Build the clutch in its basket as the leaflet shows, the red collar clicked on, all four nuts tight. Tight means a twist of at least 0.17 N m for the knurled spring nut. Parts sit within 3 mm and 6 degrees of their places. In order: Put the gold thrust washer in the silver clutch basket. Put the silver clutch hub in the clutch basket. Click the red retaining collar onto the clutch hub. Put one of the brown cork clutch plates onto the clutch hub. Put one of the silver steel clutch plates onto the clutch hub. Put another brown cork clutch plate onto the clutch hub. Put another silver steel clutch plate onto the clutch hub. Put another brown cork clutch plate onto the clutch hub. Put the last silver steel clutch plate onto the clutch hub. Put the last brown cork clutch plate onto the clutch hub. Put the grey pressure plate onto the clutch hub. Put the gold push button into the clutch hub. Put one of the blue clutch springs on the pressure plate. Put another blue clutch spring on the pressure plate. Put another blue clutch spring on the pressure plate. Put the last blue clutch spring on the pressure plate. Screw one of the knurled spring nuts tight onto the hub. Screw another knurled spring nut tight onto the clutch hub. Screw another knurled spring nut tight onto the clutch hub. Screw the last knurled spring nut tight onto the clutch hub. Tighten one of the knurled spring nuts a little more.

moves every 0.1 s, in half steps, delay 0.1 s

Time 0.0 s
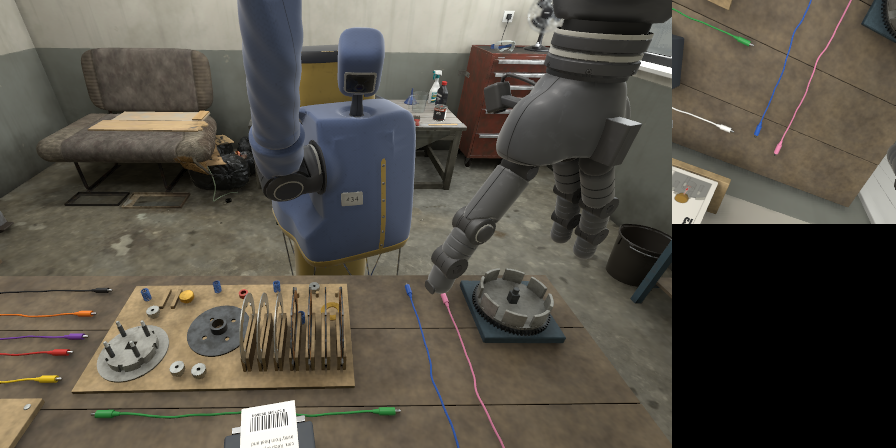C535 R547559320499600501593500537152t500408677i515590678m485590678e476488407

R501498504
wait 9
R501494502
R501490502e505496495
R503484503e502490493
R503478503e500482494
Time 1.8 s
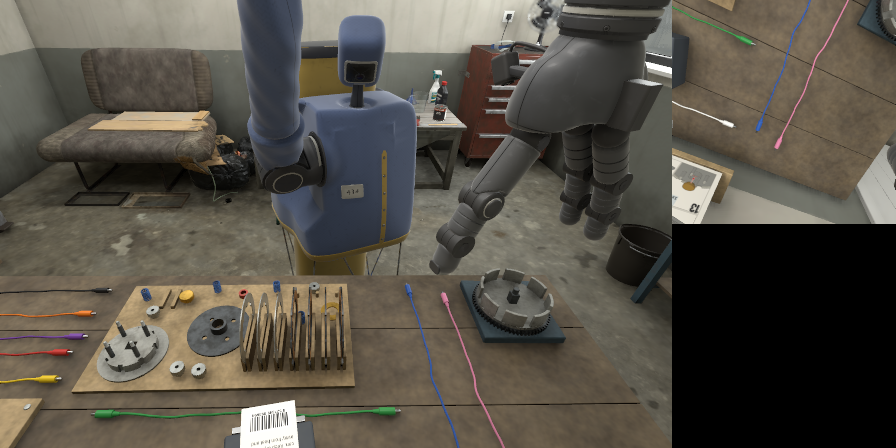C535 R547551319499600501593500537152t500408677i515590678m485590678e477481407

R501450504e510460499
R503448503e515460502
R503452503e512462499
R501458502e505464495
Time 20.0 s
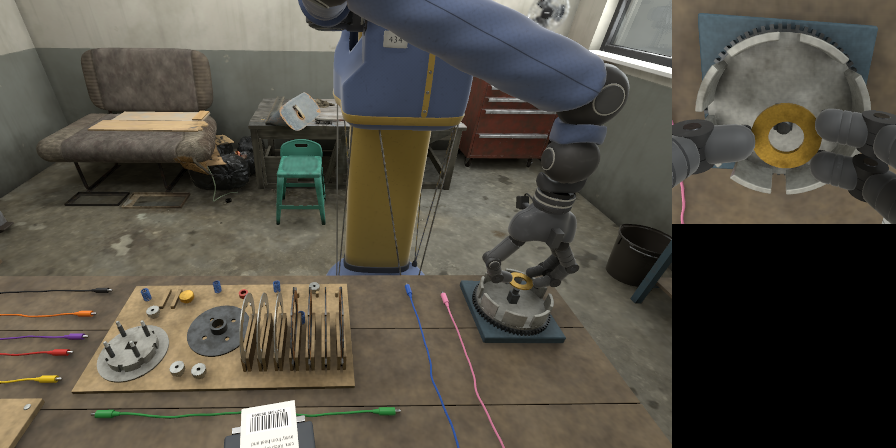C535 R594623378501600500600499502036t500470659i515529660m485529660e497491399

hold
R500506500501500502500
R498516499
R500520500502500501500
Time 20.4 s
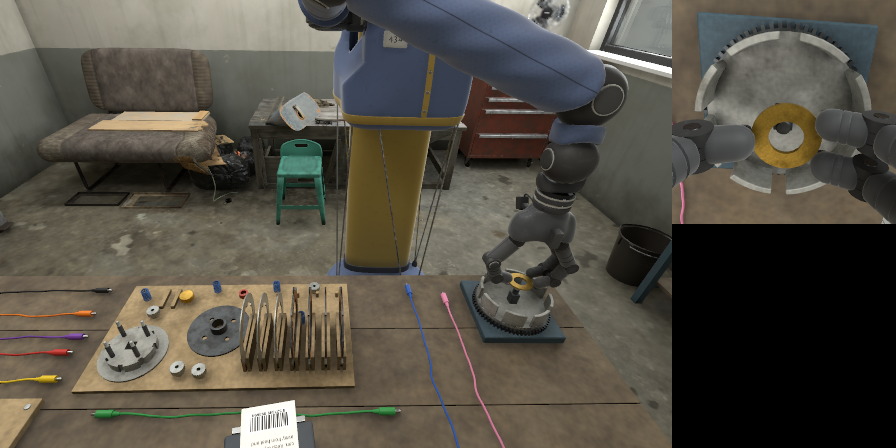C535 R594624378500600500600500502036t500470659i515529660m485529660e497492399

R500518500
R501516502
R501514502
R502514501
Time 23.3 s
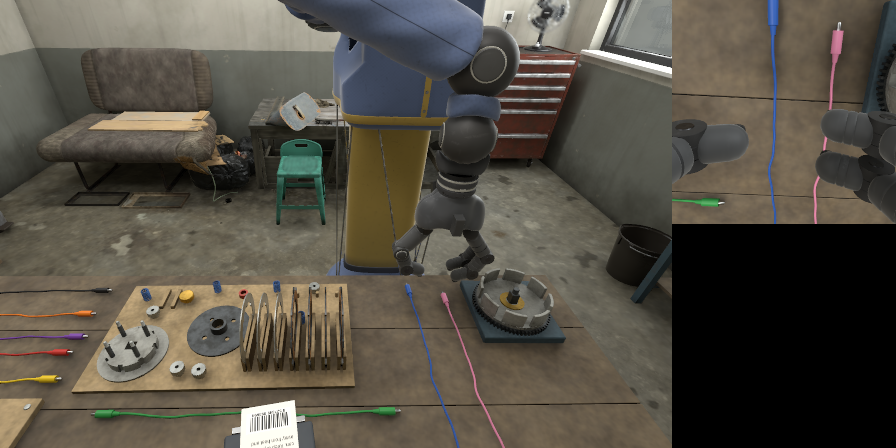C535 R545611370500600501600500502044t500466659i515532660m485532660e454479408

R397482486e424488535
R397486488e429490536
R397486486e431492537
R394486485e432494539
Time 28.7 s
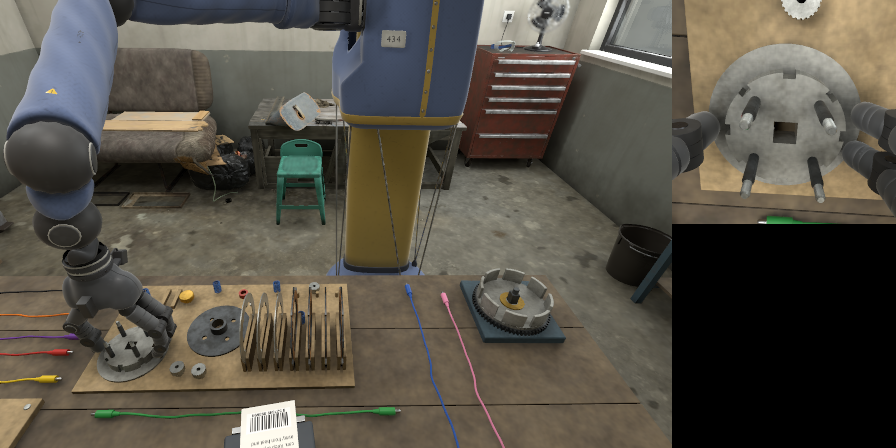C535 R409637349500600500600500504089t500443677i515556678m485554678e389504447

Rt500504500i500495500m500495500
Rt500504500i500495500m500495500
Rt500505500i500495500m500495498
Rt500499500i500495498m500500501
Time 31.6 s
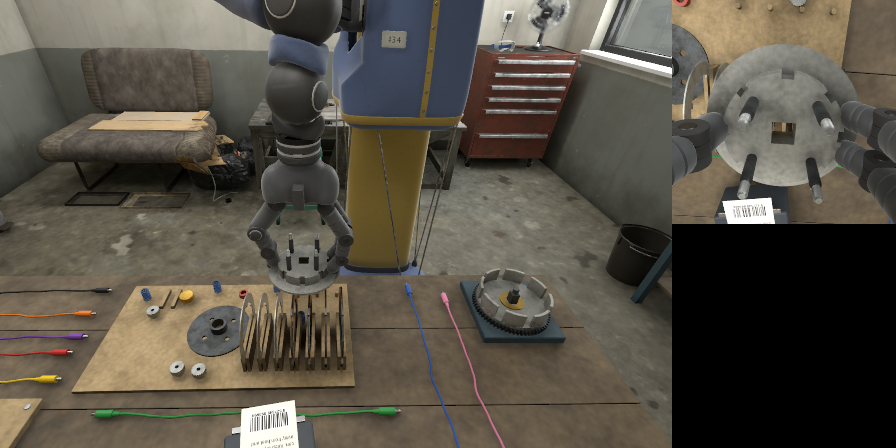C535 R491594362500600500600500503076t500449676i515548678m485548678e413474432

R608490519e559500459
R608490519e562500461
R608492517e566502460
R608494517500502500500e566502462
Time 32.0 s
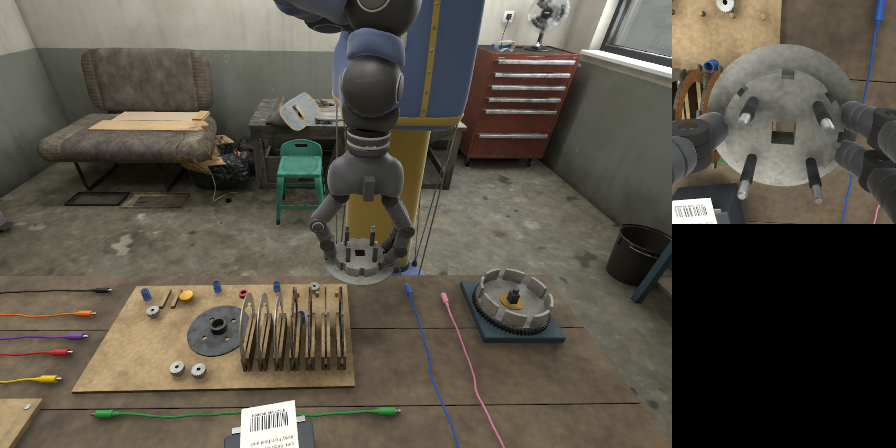C535 R515593366500600500600500503076t500449676i515548678m485548678e427471423

R610498518e574508460
R610500518e575510461
R608500517499500498500e576510465
R606504517e576514467
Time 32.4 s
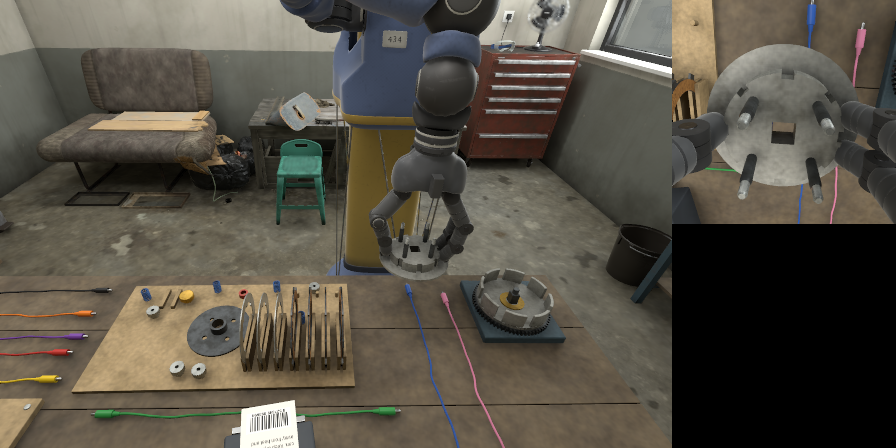C535 R539594369499600500600501502076t500449676i515548678m485548678e444472414

R607508519e581516468
R607510519e585516471
R608512517e588520472
R606518517e586524475
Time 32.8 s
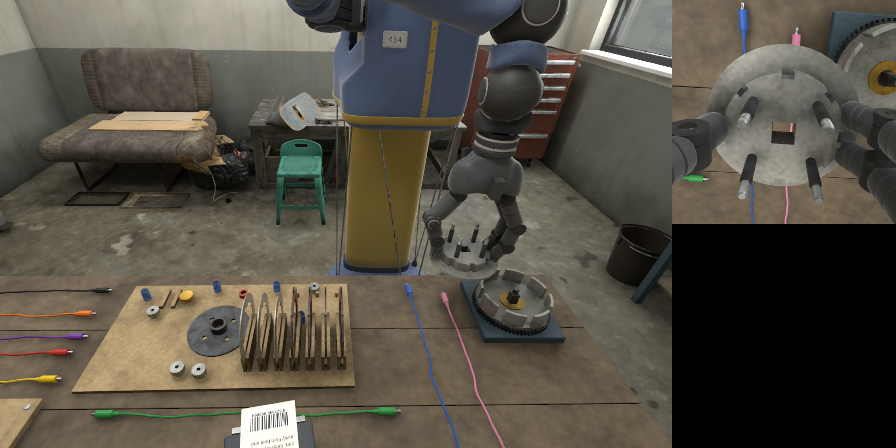C535 R562597373500600500600500502076t500449676i515548678m485548678e463474407

R604524518e589526478
R600534517e588534481
R593540515e585538484
R573548511
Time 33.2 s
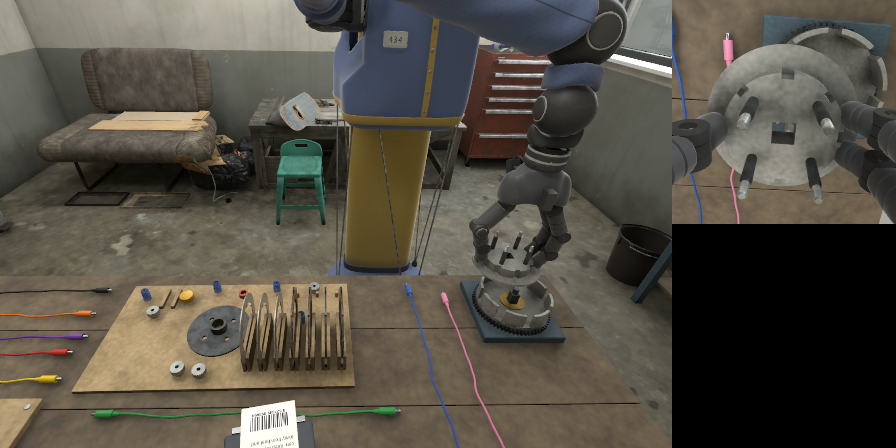C535 R585604376499600500600500502076t500449676i515548678m485548678e484479402

R550552509
R524546506
R507532504
R501514502
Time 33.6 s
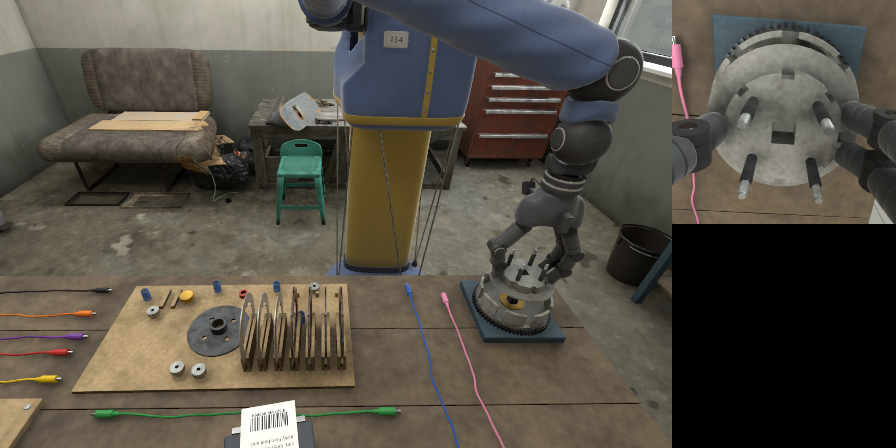C535 R594616378500600500600500502076t500449676i515548678m485548678e496488400

hold
R502494501
R502494501500502500500
R502496501
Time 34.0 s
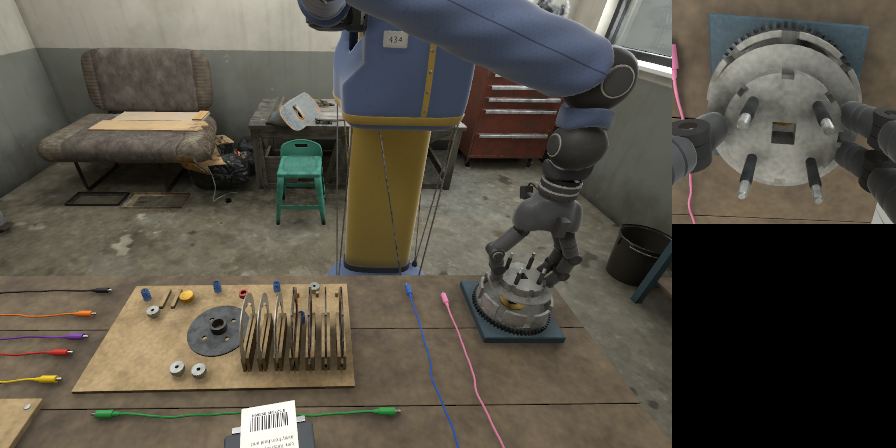C535 R594617378500600500600500502076t500449676i515548678m485548678e496490400

hold
hold
hold
R503504503
R503514503500498500500
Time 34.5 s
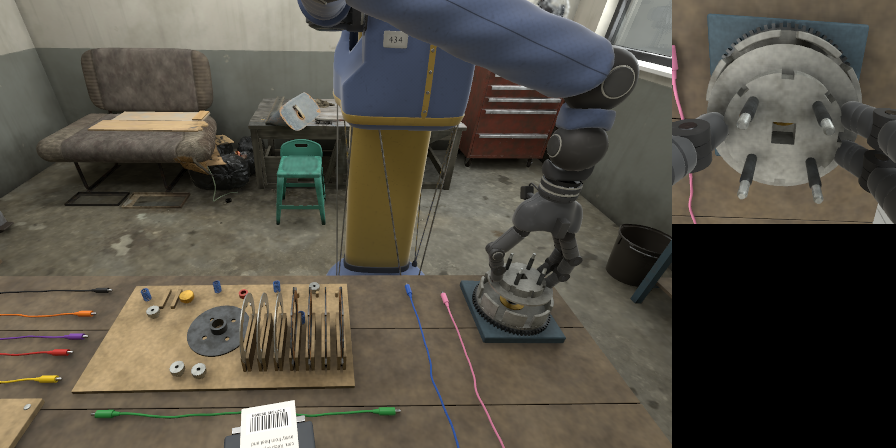C535 R594617378500600500600500501076t500449676i515548678m485548678e496490400

R502518501
R502516501e512508499
R501516502e512510499
R501514502
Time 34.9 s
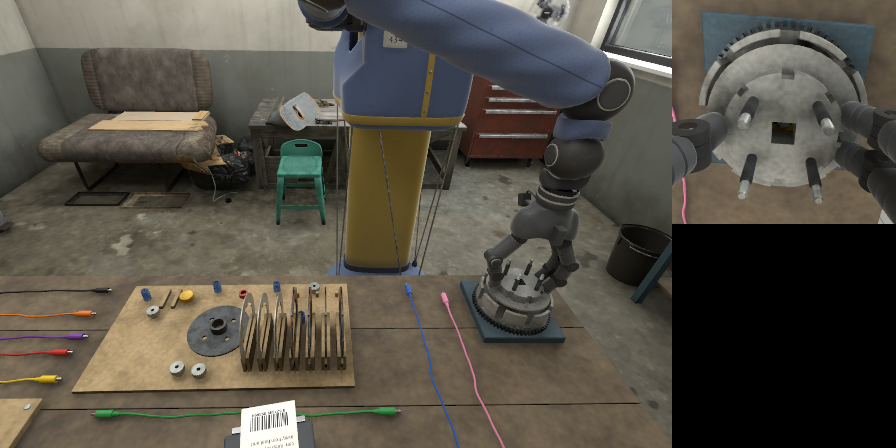C535 R594622378500600501600500502076t500449676i515548678m485548678e497492399

R501514504
R501510502
R502504501
hold
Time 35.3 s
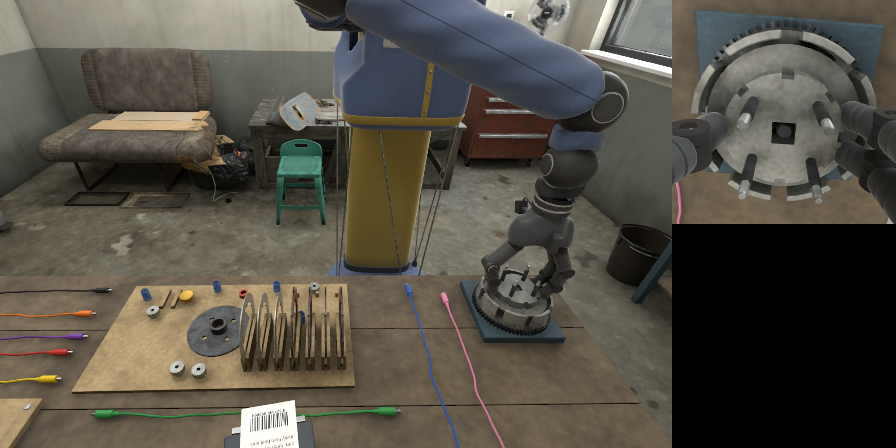C535 R594626378500600500600500502076t500449676i515548678m485548678e497495399

hold
hold
R502498501t500511499i500492499m500491499
R502500501t500501500i500499500m500499500
Rt500499500i500502500m500502500
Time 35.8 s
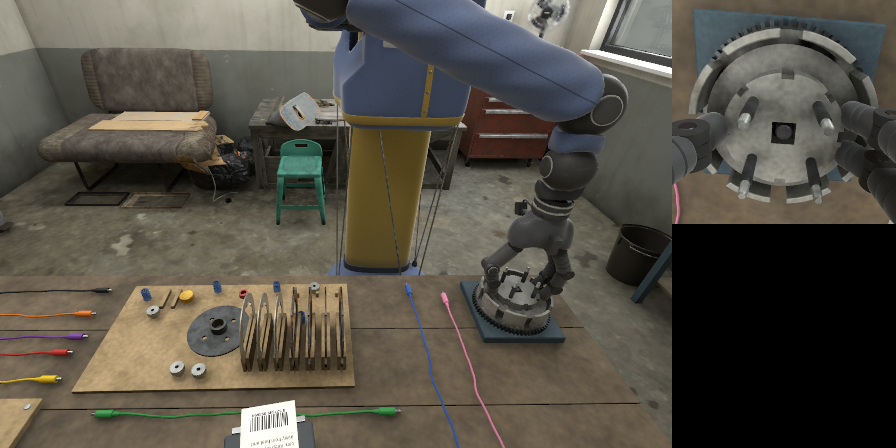C535 R594626378500600500600500502077t500449677i515548678m485548678e497495399

Rt500498500i500503500m500503500
R501494504t500497500i500505500m500505500
R501494504i500504500m500504500
R501482502
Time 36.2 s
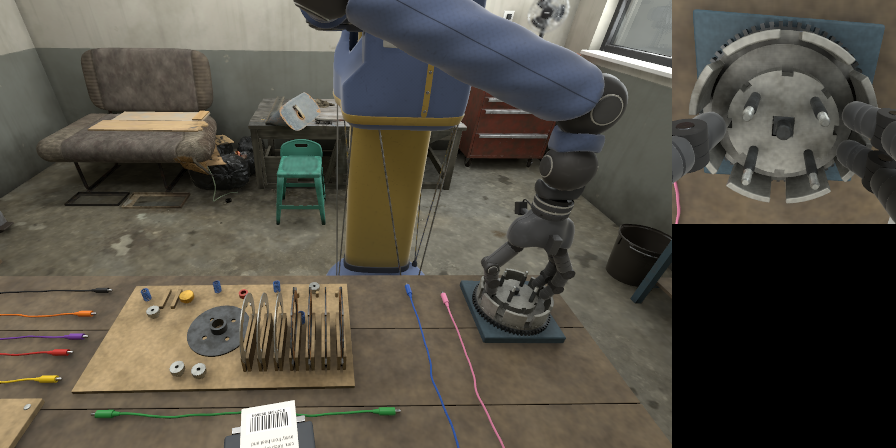C535 R594626378500600500600500502082t500446677i515551678m485551678e497495399

R502468501
R502460501
R501458502501500502500
R501464502
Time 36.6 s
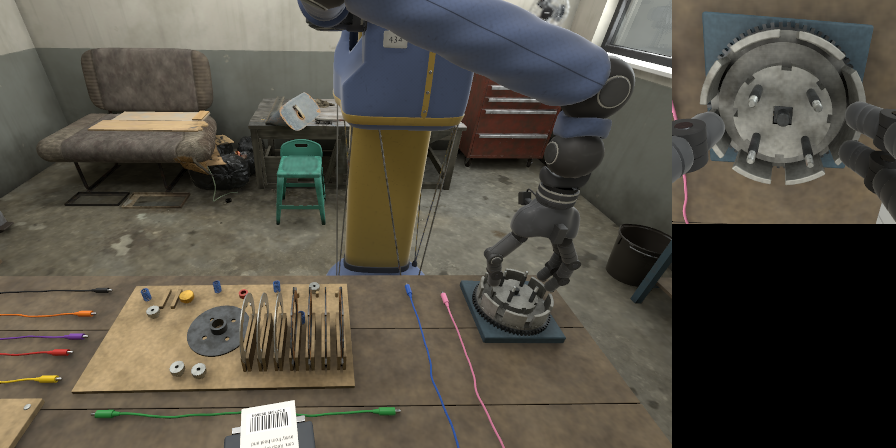C535 R594619378500600500600500502084t500446677i515553678m485553678e496492399

R503472503
R502484501
hold
hold
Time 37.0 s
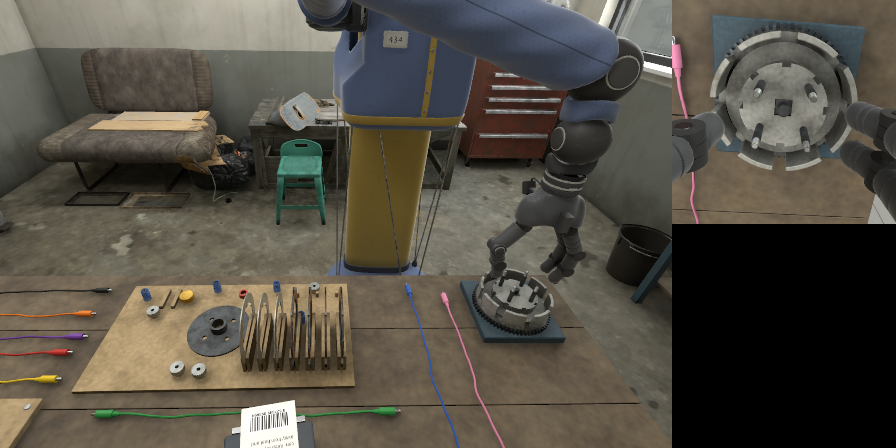C535 R594615378500600500600500502085t500446677i515553678m485553678e496489400

hold
hold
hold
R501498504
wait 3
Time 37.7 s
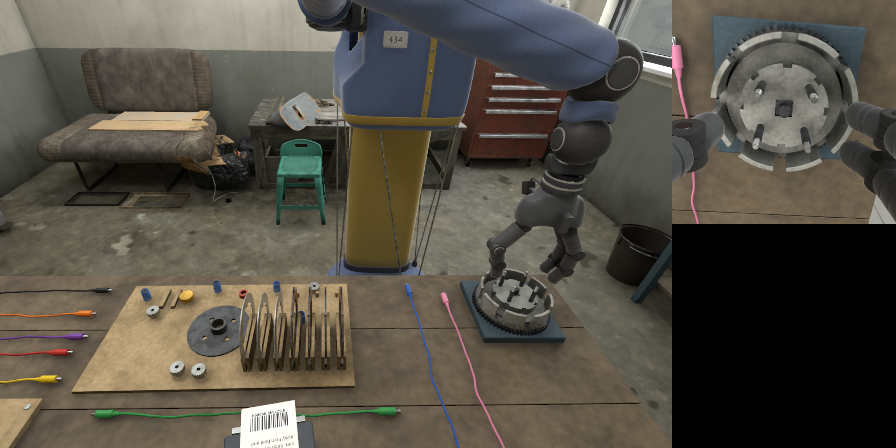C535 R594615378500600501600500502085t500446677i515553678m485553678e496489400

R482488503t500509496i500492496m500492497e484488502
R457478503500498500500t500512491i500488491m500488492
R431480506500496500500t500512489i500488489m500488489
R411490507500496500500t500513486i500487486m500487485
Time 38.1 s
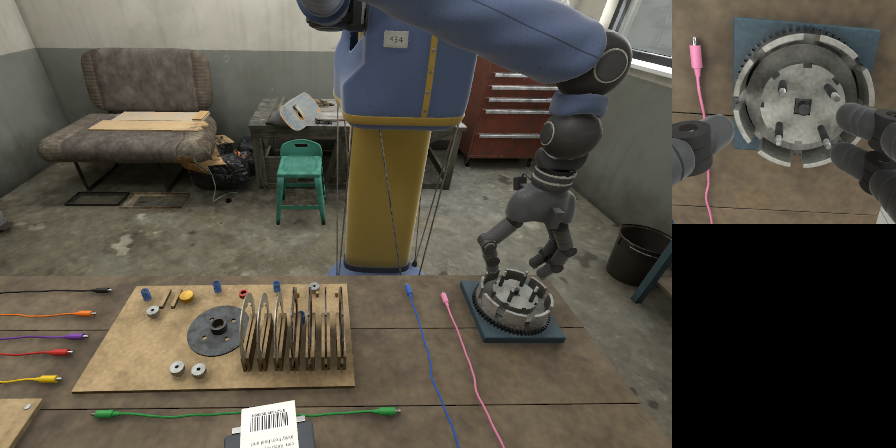C535 R588612378500600500600500503065t500456671i515543672m485543673e491486400

R398496507500496500500t500511490i500489490m500489489e406490513
R396498507500496500500t500507494i500489494m500490494e407490517
R398502507501494502500t500503498i500492498m500491498e408498518
R398506507501494502500t500502499m500494499e411500522
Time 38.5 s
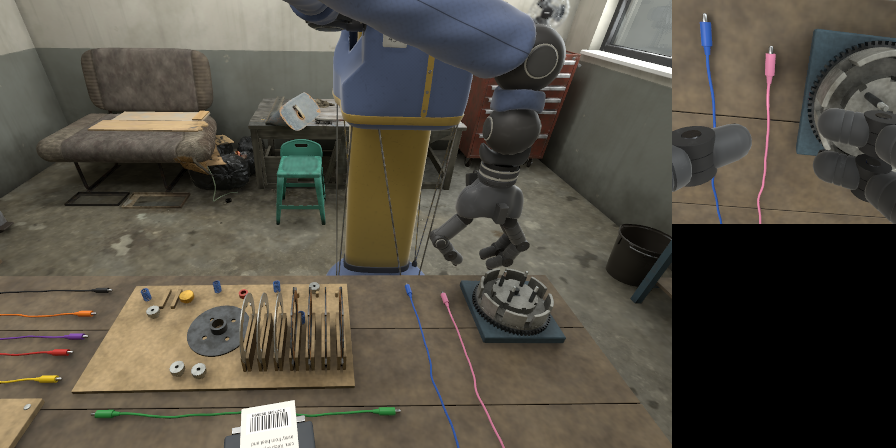C535 R565612379500600500600500507039t500468659i515529661m485530661e470483403

R399506508501494502500t500503500e412498526
R397506509501494502500t500502502i500499500m500499500e410502528
R398506507500492500500t500501500i500497499m500497499e411504532
R396508505500492500500t500503500i500499500m500499500e412504536
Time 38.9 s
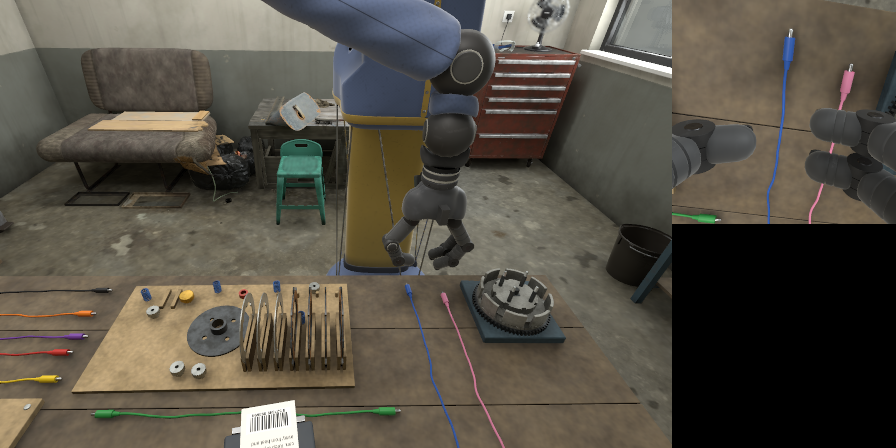C535 R541614380500600500599500512032t500471659i515525660m485525660e450482409

R398510507501494502500t500503498i500497499m500498499e417506537
R400510506501494502500t500507497i500495498m500496498e420504540
R399512508501494502500t500501500i500501500m500501500e421504544
R397512509501494502500m500502501e423508545
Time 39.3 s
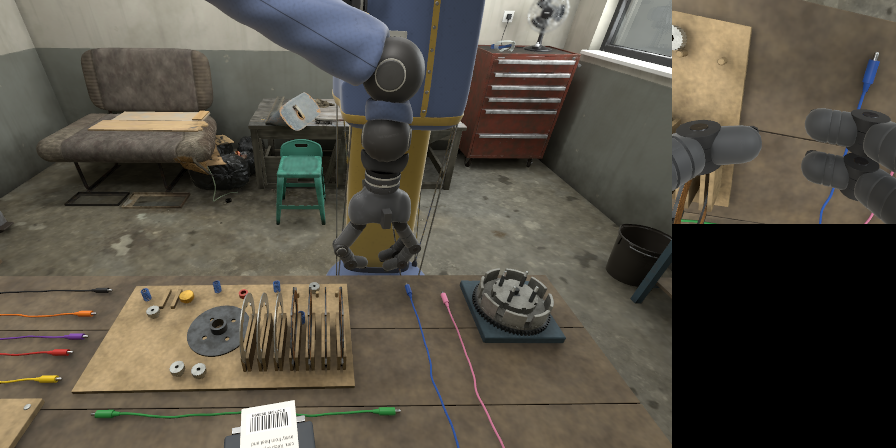C535 R518616381500600500599500517024t500476657i515521659m485522659e430483418

R396512507500492500500e422508550
R398512507500492500500e425510551
R396514507501494502500e427512553
R398516507499494502500e431514554
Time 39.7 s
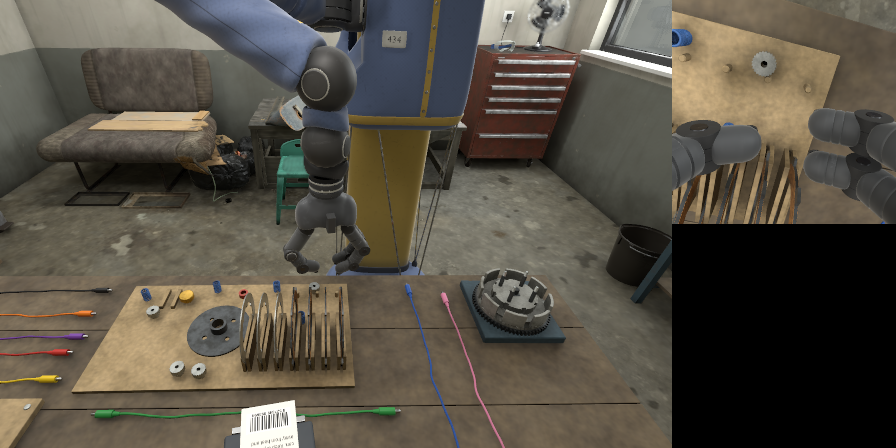C535 R494620382501600500597499523028t500474658i515524660m485524660e412484429

R399518508499494502500e436514554
R399516508501494502500e440520553
R398518507501496502500e431546560
R403522507498496501500
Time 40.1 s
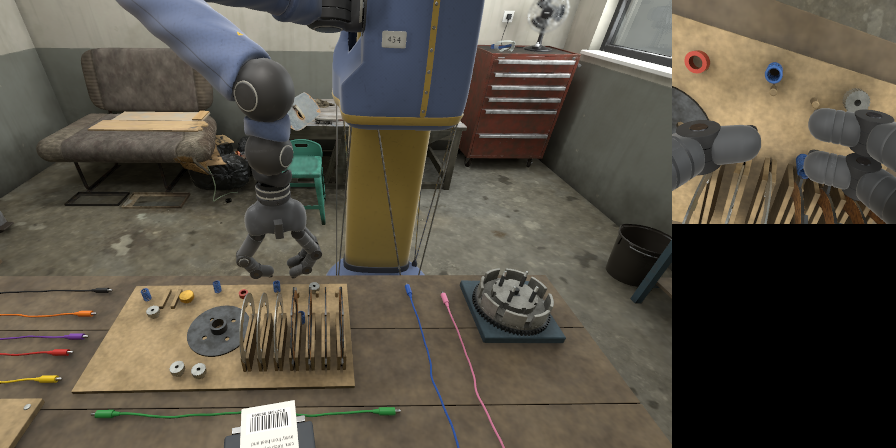C535 R471624383500600500596500527028t500474658i515524660m485524660e398487441

R413526507500496500500
R431524506
R459524503499498502500e480532520
R482522503e487538512
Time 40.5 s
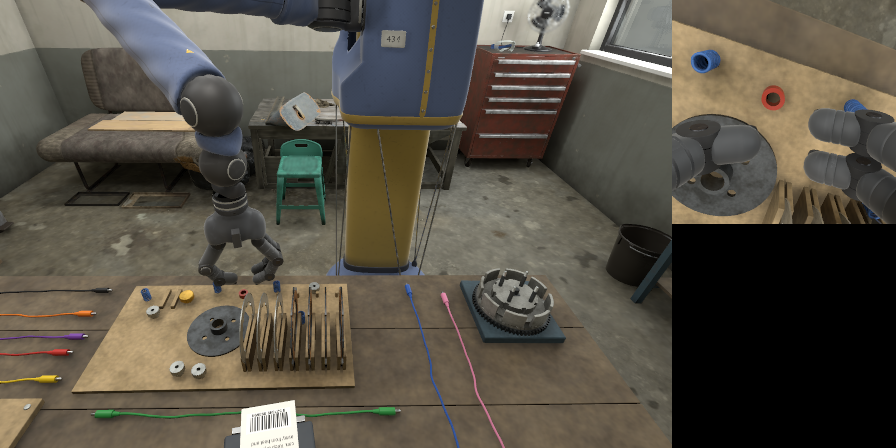C535 R454630384501600500596499529028t500474658i515524660m485524660e386494452

R495512503e493528506
hold
hold
hold
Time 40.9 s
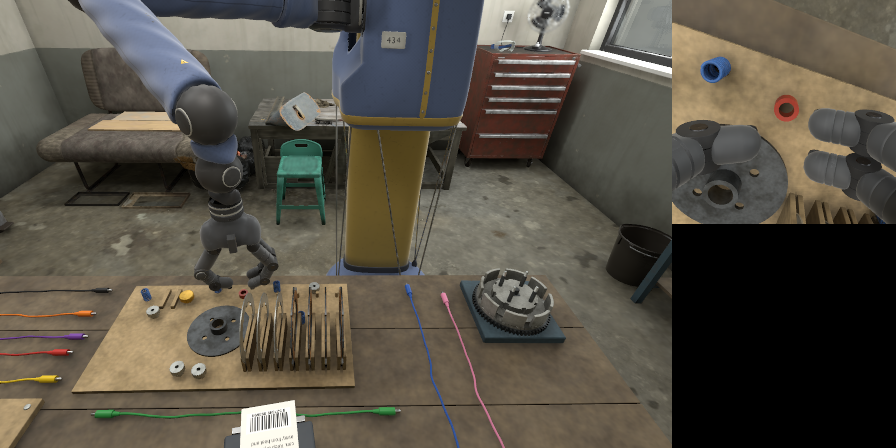C535 R452633384500600500595500530028t500474658i515524660m485524660e384499455

hold
hold
R502512501
R505524503500502500500
R505526503
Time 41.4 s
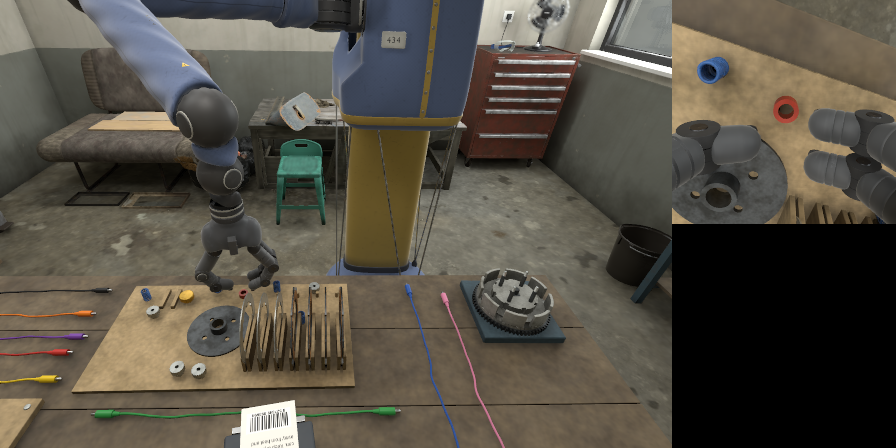C535 R452635384500600500595500530028t500474658i515524660m485524660e384500454

R502522501
R502518501500500500500
R502516501
R502508501
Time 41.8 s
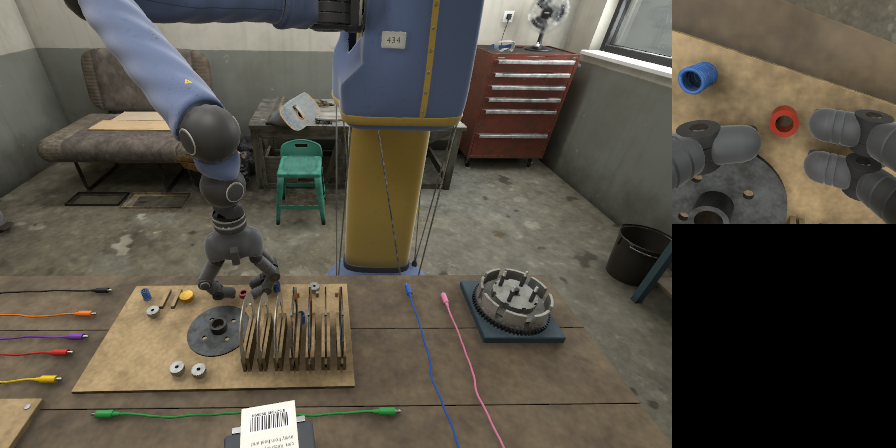C535 R452641384500600500596500529028t500474658i515524660m485524660e385503453

hold
hold
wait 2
R501498502t500506500i500495500m500495500
hold
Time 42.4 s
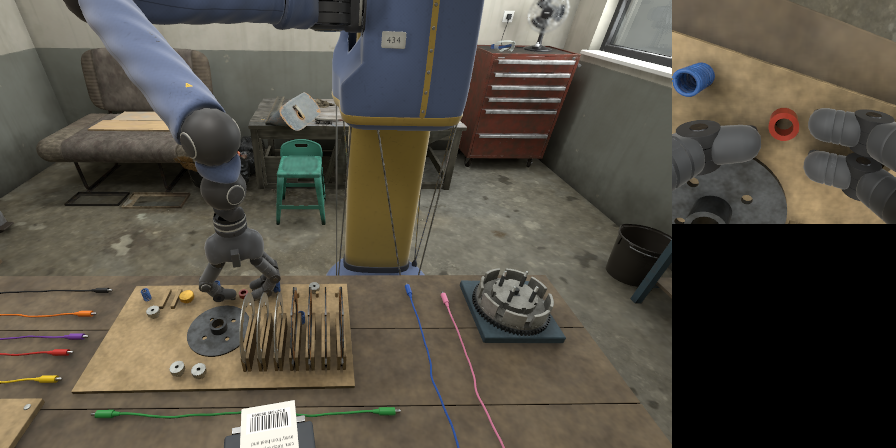C535 R452642384500600500596500529028t500474658i515524660m485524660e385504452

Rm500495500
R502498501t500503500i500495500m500495500
Rt500502500i500495500m500495500
Rt500502500m500495500
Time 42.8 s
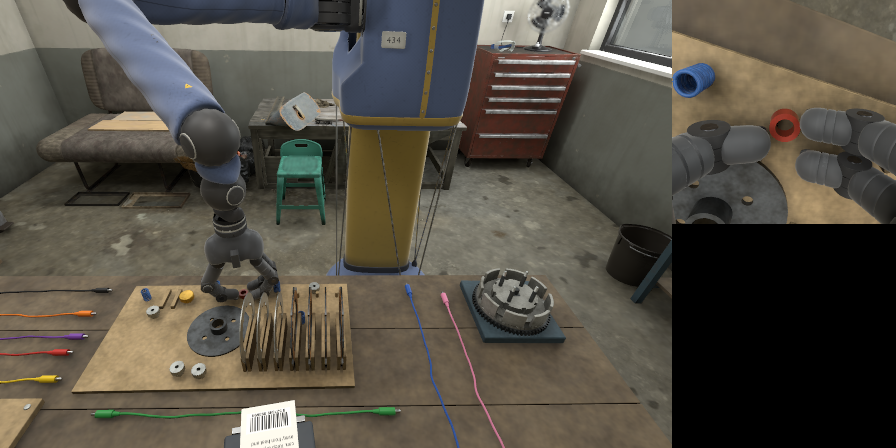C535 R452642384500600500596500529016t500480658i515518660m485518660e385504452

Rt500503500i500495500m500495500
Rt500504500i500495500m500495500
Rt500499500i500501500m500495500
Rm500495500
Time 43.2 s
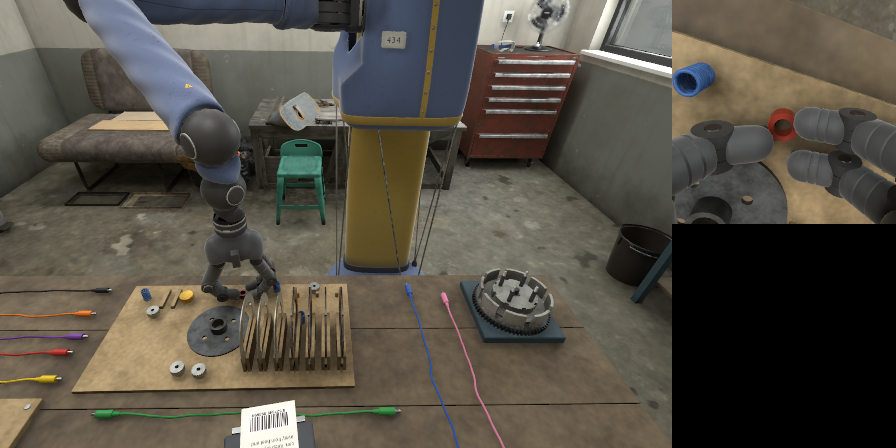C535 R452642384500600500596500529010t500482659i515515661m485512660e385504452

Ri500500499m500495500
Rt500503499i500497499m500500499
Rt500505498i500496499m500500499
Rt500506500i500495500m500499500
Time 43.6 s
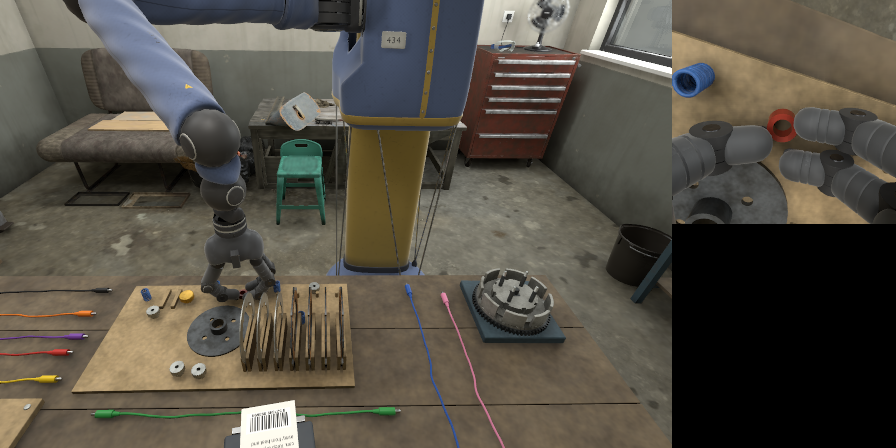C535 R452642384500600500596500529008t500481659i515515660m485508660e385504452

Rt500502499i500499499
R503494503t500503498i500497498m500497499
R503484503m500498499
R504470501t500504498i500495498m500498499
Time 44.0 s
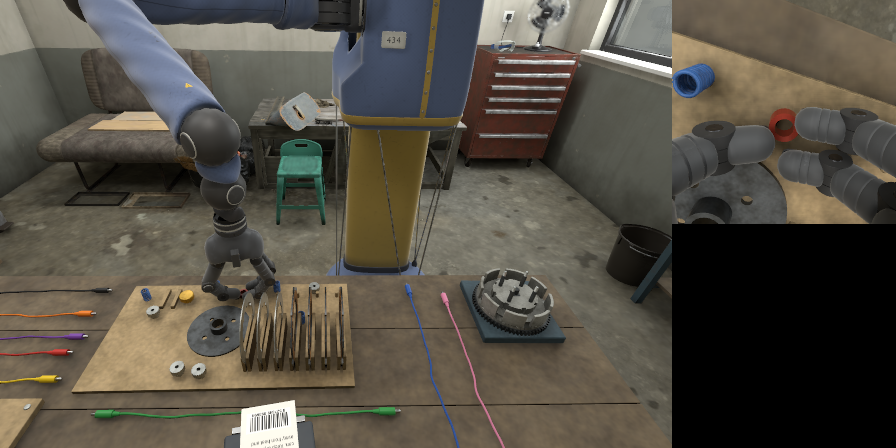C535 R452641384500600500596500529006t500482659i515516660m485507659e385504452

R521456501500498500500
R543450499500494500500e518474481
R570448498501492502500
R590450497501490502500
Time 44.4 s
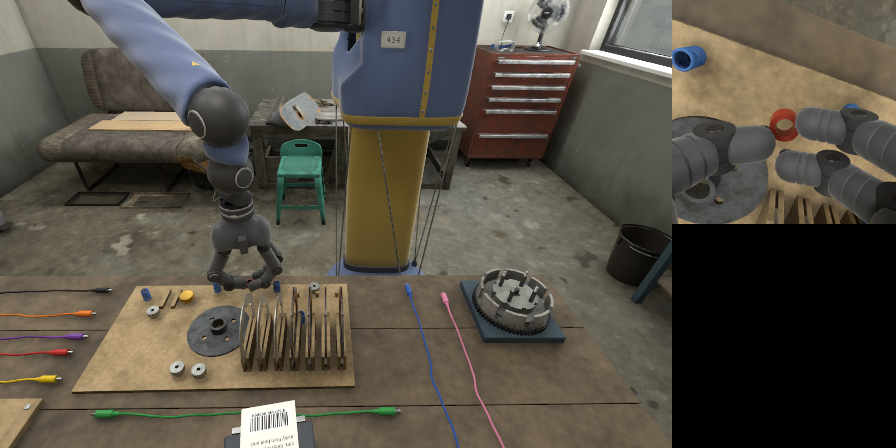C535 R459632384500600500595500532006t500483659i515516661m485505659e386499451

R600458494502486499500
R604464495502486499500e553482444
R605470497500486500500e559482443
R608470494500484500500e565484441
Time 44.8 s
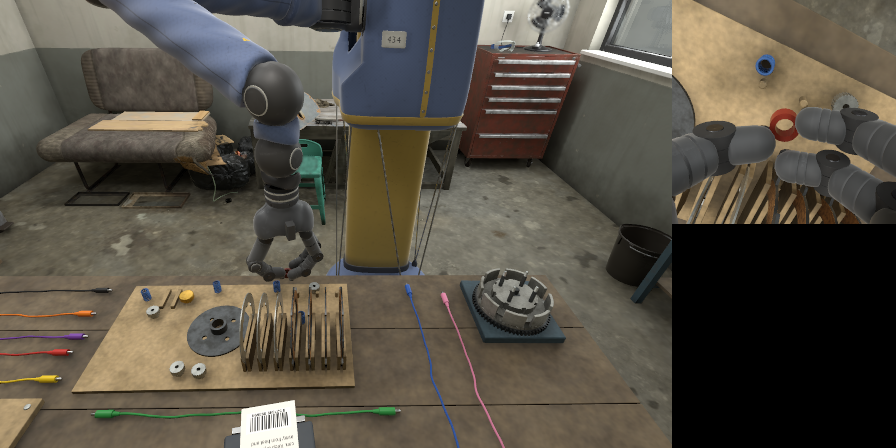C535 R481624383500600500591500541006t500483659i515516661m485505659e397494440

R608472494500482500500e567488443
R609476496500482500500e572490444
R609480496499482498500e575492447
R606480494499482498500e574492451
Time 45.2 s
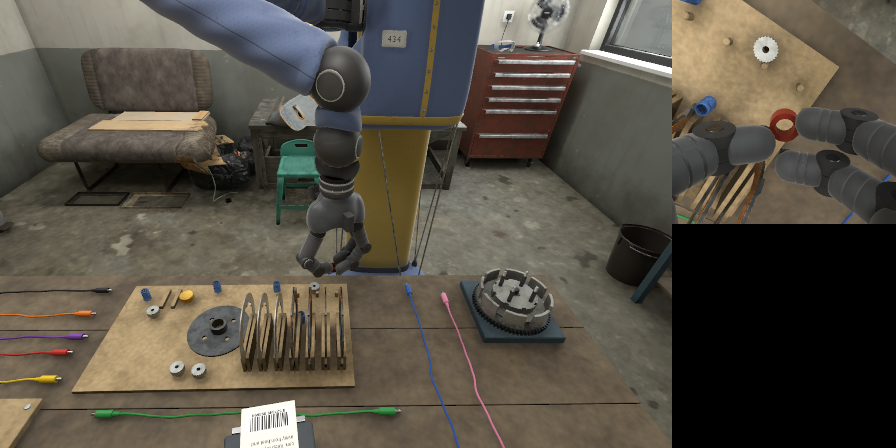C535 R504619381499600500585501553006t500483659i515516661m485505659e413490427

R607480496500480500500e574492453
R607482496500480500500e581496454
R609486496499482498500e584498457
R609486496499482498500e587498460
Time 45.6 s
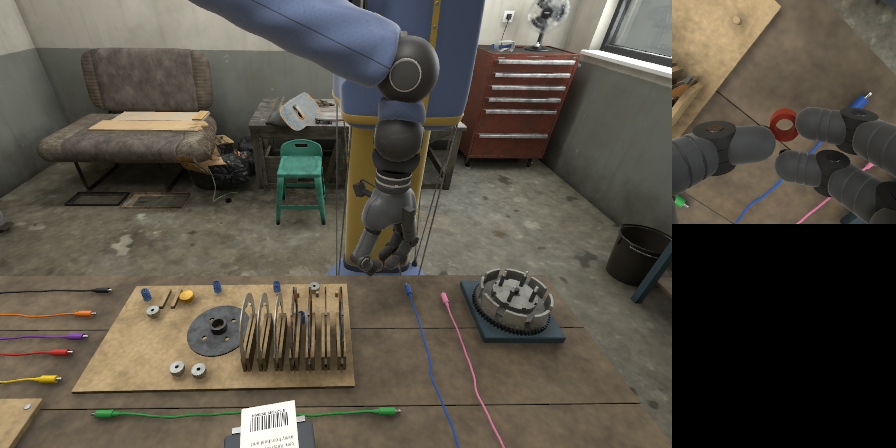C535 R528615380500600500576500565006t500483659i515516661m485505659e432488416

R609486496500482500500e587500462
R609488496500482500500e592500465
R611490495499482498500e595500468
R609492496499482498500e592502473
